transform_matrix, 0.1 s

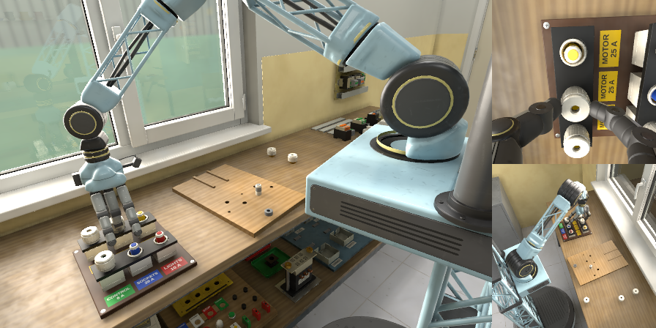R 680 368 93, -1 1 -100, -96 27 1, 32, tips 0 -27 176, 30 125 157, 0 28 177, -30 125 157. Camera -50 644 544, 60 -69 -41, -77 -64 -5
matrix: -0.273 -0.962 -0.007 0.680 -0.962 0.273 0.005 0.368 -0.003 0.008 -1.000 0.093; gripper: 0.032; thumb: 0.000 -0.027 0.176; index: 0.030 0.125 0.157; middle: 0.000 0.028 0.177; ring: -0.030 0.125 0.157

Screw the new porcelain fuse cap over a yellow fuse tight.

matrix: -0.647 -0.762 -0.008 0.679 -0.762 0.647 0.006 0.370 0.001 0.010 -1.000 0.093; gripper: 0.017; thumb: 0.000 -0.014 0.172; middle: 0.000 0.011 0.172; ring: -0.030 0.124 0.158
